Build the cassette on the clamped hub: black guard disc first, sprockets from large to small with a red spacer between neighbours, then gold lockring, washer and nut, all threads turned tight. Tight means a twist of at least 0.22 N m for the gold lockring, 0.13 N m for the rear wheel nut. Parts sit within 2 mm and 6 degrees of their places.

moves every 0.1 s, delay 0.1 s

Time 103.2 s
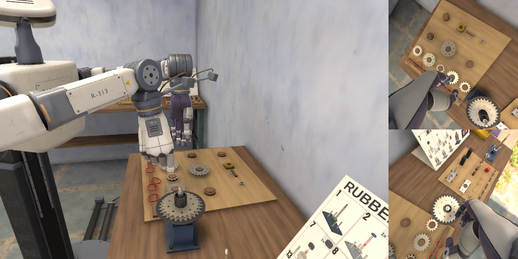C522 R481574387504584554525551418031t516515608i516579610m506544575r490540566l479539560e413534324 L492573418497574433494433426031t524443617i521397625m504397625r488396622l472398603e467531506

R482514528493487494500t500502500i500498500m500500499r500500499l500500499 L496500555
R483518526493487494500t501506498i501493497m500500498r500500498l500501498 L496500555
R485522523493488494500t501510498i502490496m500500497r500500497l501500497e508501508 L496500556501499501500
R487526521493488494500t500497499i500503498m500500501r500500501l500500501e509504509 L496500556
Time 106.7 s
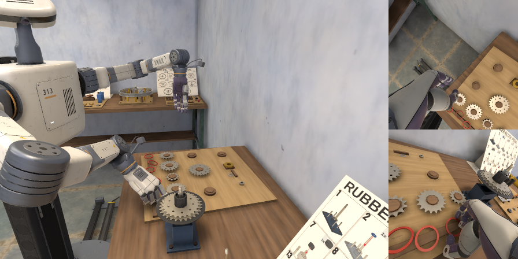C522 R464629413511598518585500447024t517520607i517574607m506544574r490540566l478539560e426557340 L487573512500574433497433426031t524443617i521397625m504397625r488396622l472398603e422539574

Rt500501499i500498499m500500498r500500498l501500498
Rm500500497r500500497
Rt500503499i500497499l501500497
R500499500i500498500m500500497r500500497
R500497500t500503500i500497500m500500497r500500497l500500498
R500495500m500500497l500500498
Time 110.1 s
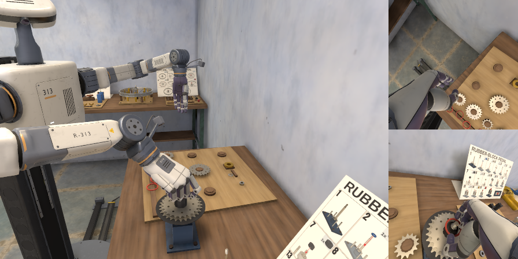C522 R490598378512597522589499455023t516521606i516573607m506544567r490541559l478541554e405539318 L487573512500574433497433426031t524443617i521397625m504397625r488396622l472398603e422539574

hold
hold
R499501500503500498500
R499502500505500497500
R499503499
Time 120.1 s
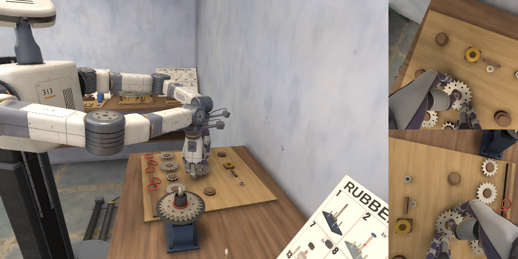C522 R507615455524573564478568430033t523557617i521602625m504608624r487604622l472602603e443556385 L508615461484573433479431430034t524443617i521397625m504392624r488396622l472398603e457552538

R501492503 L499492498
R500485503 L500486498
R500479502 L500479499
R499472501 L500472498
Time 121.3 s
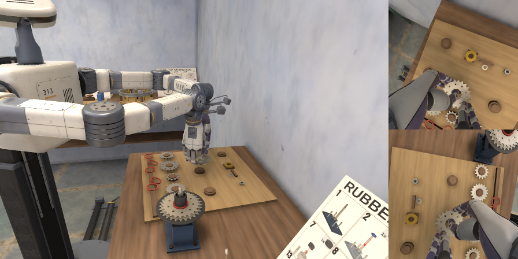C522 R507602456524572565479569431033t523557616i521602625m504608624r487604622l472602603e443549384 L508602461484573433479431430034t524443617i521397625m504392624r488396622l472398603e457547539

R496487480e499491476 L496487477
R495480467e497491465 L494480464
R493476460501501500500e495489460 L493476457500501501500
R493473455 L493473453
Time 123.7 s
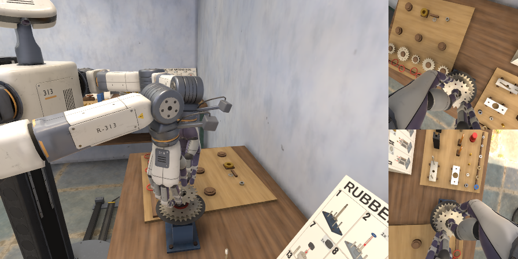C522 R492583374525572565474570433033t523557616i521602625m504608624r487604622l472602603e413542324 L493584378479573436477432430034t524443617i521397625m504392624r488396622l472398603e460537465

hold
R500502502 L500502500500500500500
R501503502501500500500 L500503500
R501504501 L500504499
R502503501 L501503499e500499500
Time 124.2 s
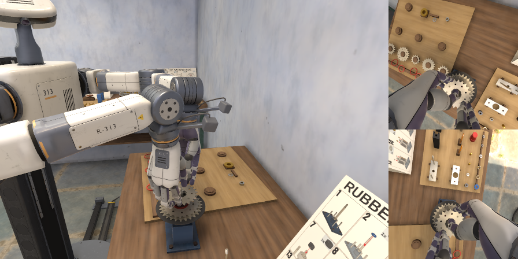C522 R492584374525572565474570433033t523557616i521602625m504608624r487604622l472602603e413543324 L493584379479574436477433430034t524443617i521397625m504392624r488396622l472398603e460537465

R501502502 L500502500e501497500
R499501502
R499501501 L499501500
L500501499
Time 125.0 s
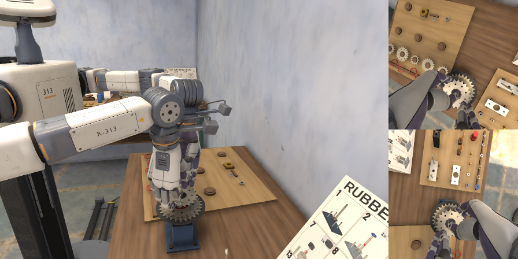C522 R492585374525572565474570433033t523557616i521602625m504608624r487604622l472602603e413543323 L493586379479574436477433429034t524443617i521397625m504392624r488396622l472398603e460537465

R500503501 L500502500
R501506501 L500505500
R501508501 L500508500
R500508501 L500508499
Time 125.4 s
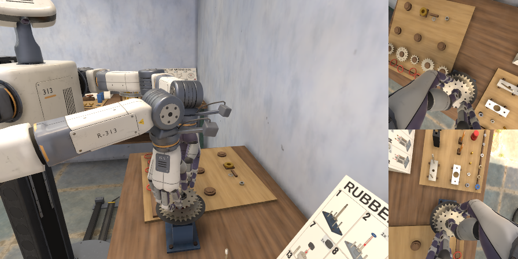C522 R492587374525572565474570433033t523557616i521602625m504608624r487604622l472602603e413543323 L493587379479574436477433429034t524443617i521397625m504392624r488396622l472398603e460537465

R500508502 L500508499
R500508501 L500508499
R500507501 L500507500
R500506501 L500506500
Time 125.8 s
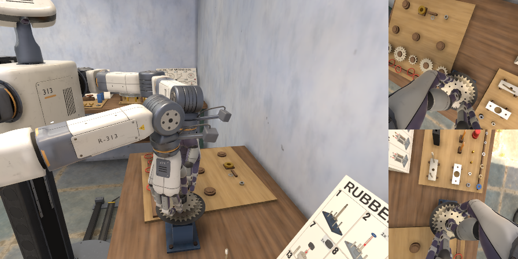C522 R492590374525572565474570433033t523557616i521602625m504608624r487604622l472602603e413545323 L493590379479574436477433429034t524443617i521397625m504392624r488396622l472398603e460539465

R499503499 L501504502
R499501497 L501502504
R498500494 L502500507
R497499492 L503498509
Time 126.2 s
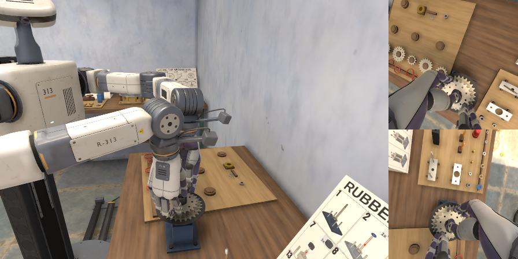C522 R491591373525571565474570433031t523557616i521602625m504605625r487604622l472602603e412545323 L493591379479574436477433430032t524443617i521397625m504395625r488396622l472398603e461540466

R497493492 L503493509
R498486494 L503486507
R499478496 L502478504
R499471497 L501471502
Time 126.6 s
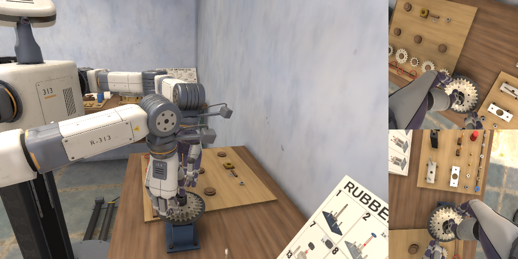C522 R491587370525571565475570433031t523557616i521602625m504603625r487604622l472602603e410545322 L495587382479574436477433430031t524443617i521397625m504397625r488396622l472398603e462539469

R499465498 L500465502
R499463498 L500463501
R500474499 L500474501
R500489500 L500489500
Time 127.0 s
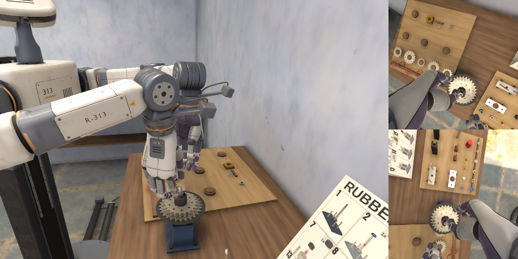C522 R490574369525571565474570434031t523557616i521602625m504603625r487604622l472602603e411540322 L495574383479574436477433430031t524443617i521397625m504397625r488396622l472398603e462533469

hold
hold
hold
Rt500498501i500501500m500499500
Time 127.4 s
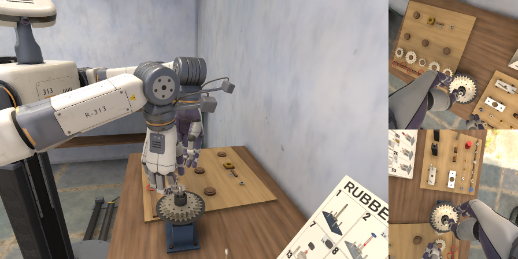C522 R490572369525571565474570434031t523557616i521602625m504603625r487604622l472602603e411539322 L495573383479574436477433430031t524443617i521397625m504397625r488396622l472398603e461531469

Rt498485507i498502499m500485499r500492501l501498501
Rt495461511i496502499m500460487r500463495l502480506
Rt493444508i495503499m501446464r501443473l506449497
Rt494445500m502457453r503447449l507439471
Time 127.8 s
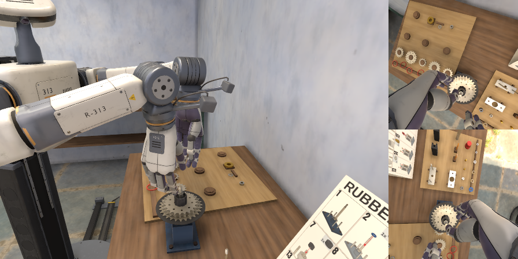C522 R490572370525571565474570433041t520534626i518604624m504575619r488581621l473591608e411539322 L495573383479574436477433430031t524443617i521397625m504397625r488396622l472398603e461531469

Rt496464496m502479463r500472454l504459453
Rt498482496m501495482r501493471l502485461
Rm501499494l500501482
Rm500500498r501500495l501500496
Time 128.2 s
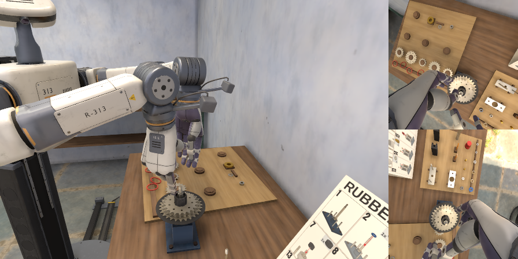C522 R490572370525571565474570433070t515489623i515604624m506544576r490540570l478538564e411539322 L495573383479574436477433430031t524443617i521397625m504397625r488396622l472398603e461531469

R499500503499497499500t500513501i499488501l500500497e499496499 L500500505500499500500e501496508
R496500508496492496500t500511501 L499500514500498500500
R492499516493487495500t500514500i500488500 L497499526500497500500
R489498524491485494500t500510494i500490490 L496499537500497500500
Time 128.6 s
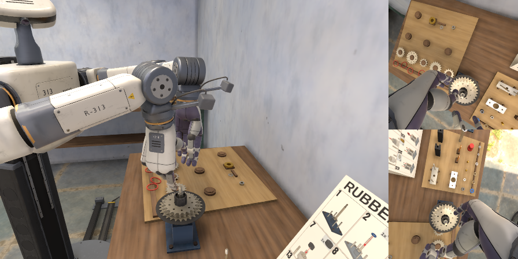C522 R489573371523573565481569430054t515499624i515592626m506544574r490540566l478539560e411538322 L495573386480574436478433429031t524443617i521397625m504397625r488396622l472398603e462530472

R486499531491485494500t500512488i500489485 L496500547500497500500
R484501534491486494500t501512484i501489484 L496500553500497500500
R482503535491486494500t500505491i500497493 L495500557500497500500e503500561
R482505536491485495500t500503494i500499497 L495500557500497501500
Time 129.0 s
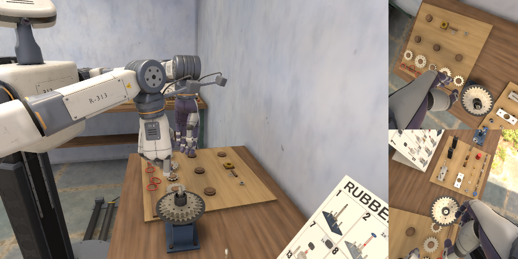C522 R483573383516579559502560420033t516513611i515578610m506544574r490540566l478539560e412536323 L494573405484574435481433429031t524443617i521397625m504397625r488396622l472398603e467532491

R482507535492485495500t500505498i501497500m500500499r500500499l501501499 L495500557500497501500
R483511534492485494500t500502497i500498498m500500499r499500500 L495500557500497501500
R484515533492485494500t500506499i501494498m500500499r500500499l501500498e512499512 L495500557500497500500
R484519532492485494500t500498500i500502500m500500501r500500501l500499500e513499514 L495500557501497500500
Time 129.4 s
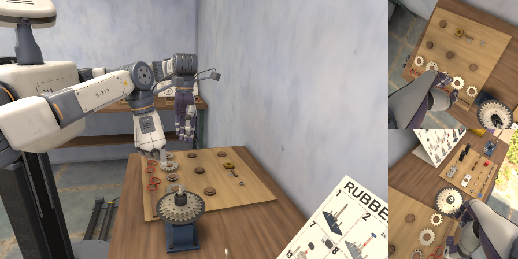C522 R477577397511585552523549416028t516517607i516576609m506544574r490540566l479539559e417536327 L492573428486573434485432428031t524443617i521397625m504397625r488396622l472398603e466532514

R485522530492486495500t500499499i500502499m500500501 L495500557501497500500
R486525528491486495500r500500501l500500501 L495500557500497501500
R488528525491485494500 L495500557500497501500
R489531523492485494500 L495500557500497500500e473501545
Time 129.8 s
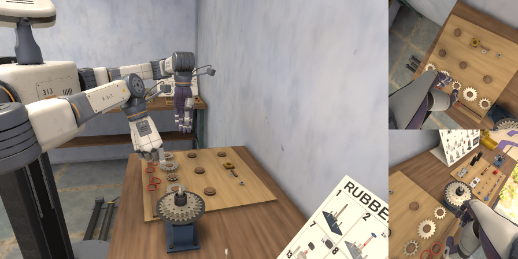C522 R471586409508590543543536417029t516516607i516578607m506544574r490540566l479539560e422537333 L491573451489574433488432427031t524443617i521397625m504397625r488396622l472398603e459534535

R489532521492485494500 L495500556501497500500
R489533520492486494500 L495500556501497500500
R490533519491486494500e513510518 L495500557500497500500
R491533519491486494500 L495500557500497500500
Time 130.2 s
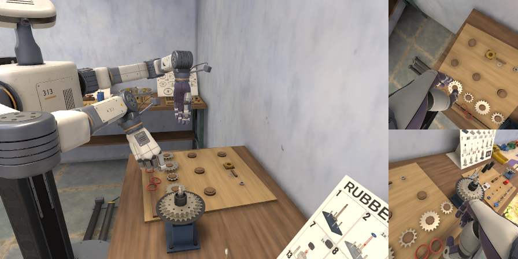C522 R467599417508594534562522425029t516517607i516578607m506544574r490540566l479539560e427542339 L490573473493574433491433427031t524443617i521397625m504397625r488396622l472398603e448535553

R491534519491485494500 L496500557500497500500e465503532
R490534519492485495500 L495500556500497501500e464500529
R490532518492485495500 L495500553501496501500
R491529516492486494500 L495500548501496500500
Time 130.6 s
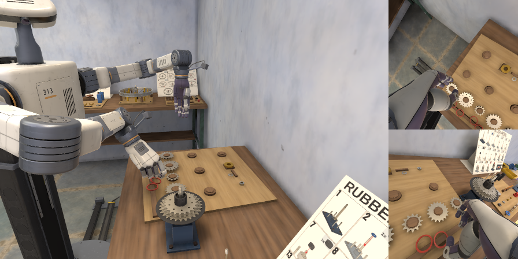C522 R463612424508597524577509437029t516517607i516578607m506544574r490540566l479539560e432546347 L488573496495573432495432427031t524443617i521397625m504397625r488396622l472398603e434537567

R494522512494489495500 L497500538
R496518508 L498501529500499500500
R498512505499498499500 L499500518
R499506502
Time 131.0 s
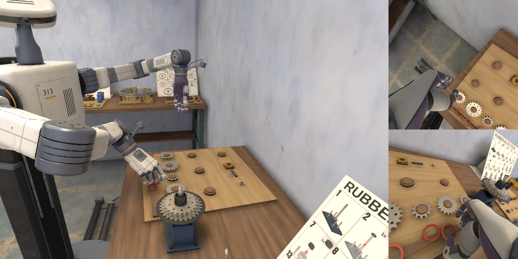C522 R461621429511598518585500447029t516517607i516578607m506544574r490540566l479539560e435551353 L487573511497574432497432426031t524443617i521397625m504397625r488396622l472398603e424538573

L500500502
hold
hold
R499507500e501500503
R499513499e500505503
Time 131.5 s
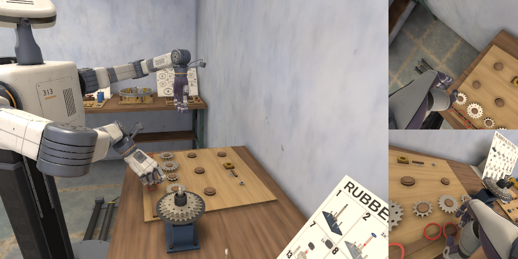C522 R461622429511598518585500447029t516517607i516578607m506544574r490540566l479539560e436552354 L487573512497574433497432426031t524443617i521397625m504397625r488396622l472398603e423539574

R499516499e500507504
R499515499500500501500e499509502
R500511500
R500507500
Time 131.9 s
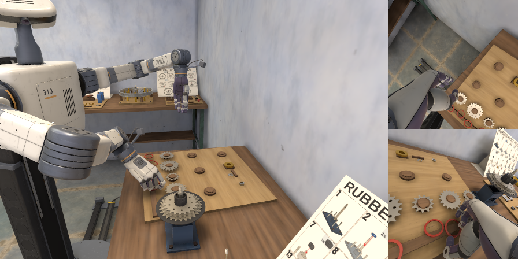C522 R461628429511598518585500447029t516517607i516578607m506544574r490540566l479539560e436554355 L487573512497574433497433426031t524443617i521397625m504397625r488396622l472398603e423538574

hold
hold
hold
R500500500t501505500i501495501
hold
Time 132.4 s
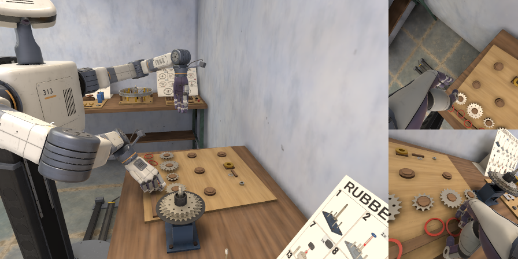C522 R461629429510598518585501447029t516517607i516578607m506544574r490540566l479539560e436555355 L487573512497574433497432426031t524443617i521397625m504397625r488396622l472398603e423538574

hold
Rt500500499i500499499
Rt500501499i500498498m500500497r500500497l500501498
Rl501500497
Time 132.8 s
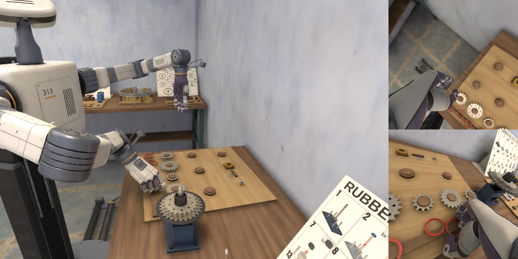C522 R461629429510598518585501447024t516520606i517574608m506544574r490540566l479539560e436555355 L487573512497574433497432426031t524443617i521397625m504397625r488396622l472398603e423538574

Rt500502500i500498500m500500497r500500497
R500499500i500498500m500500497r500500497l501500498
R500497500t500503500i500497500m500500497r500500497l500500498
R500494500m500500497l500500498
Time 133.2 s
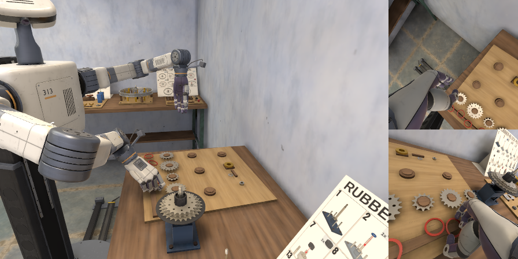C522 R461629429510598518585501447023t516520606i517573607m506544570r490540562l479539556e436555355 L487573512497574433497432426031t524443617i521397625m504397625r488396622l472398603e423538574

R500490500t500504499m500500497r500501498l500501498
R500484500
R500485500i500497500l500501499
R500491500r499501499
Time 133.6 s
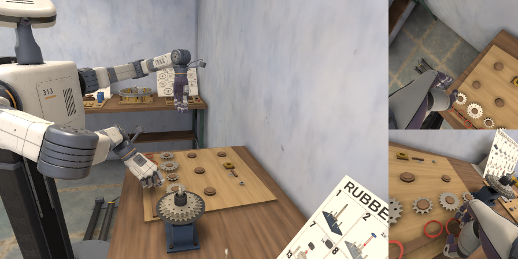C522 R461624429511598518585500447023t516521606i517573607m506544567r490541560l479540554e436553354 L487573512497574433497432426031t524443617i521397625m504397625r488396622l472398603e423538574

hold
hold
hold
R504492494
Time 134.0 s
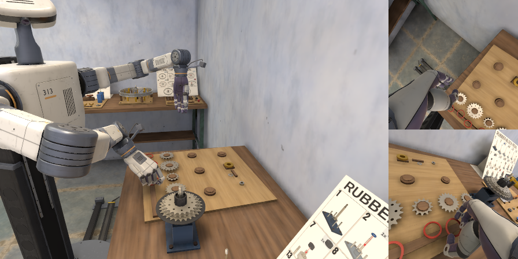C522 R461623429510598518585501447022t516521606i516573608m506544567r490541559l478540554e436552354 L487573512497574433497432426031t524443617i521397625m504397625r488396622l472398603e423538574

R508484487499499500500e496483487
R512475480e492477478
R515471475500499501500e488474474
R518466471500499501500e483472468
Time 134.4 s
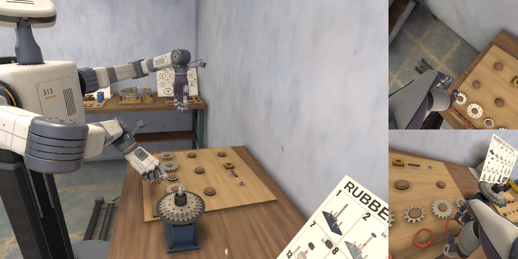C522 R464616423510598517585500448022t516521606i516573608m506544567r490541559l478540554e434547350 L487573512497574433497432426031t524443617i521397625m504397625r488396622l472398603e423538574

R519463470500498501500e480473468
R519461469e478473469
R520461468500499501500e477476472
R521462467499499501500e477477475
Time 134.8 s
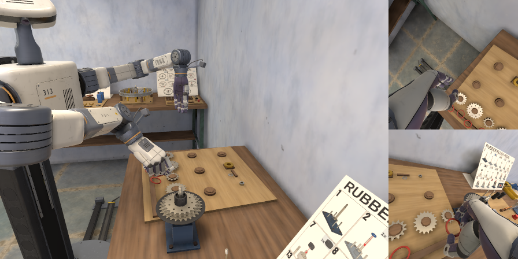C522 R471601410509598517586501450022t516521606i516573608m506544567r490541559l478540554e426536337 L487573512497574433497432426031t524443617i521397625m504397625r488396622l472398603e423538574

R521463466499498501500e476481476
R522468464e476485478
R524473461500499500500e476489479
R526484458500499500500
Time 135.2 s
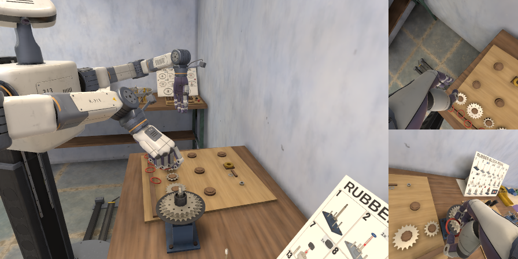C522 R479587396507598517587502451022t516521606i516573608m506544567r490541559l478540554e416529328 L487573512497574433497432426031t524443617i521397625m504397625r488396622l472398603e423538574

R526495457500499500500
R522510464500499500500
R516521474500498500500
R509527486499498501500
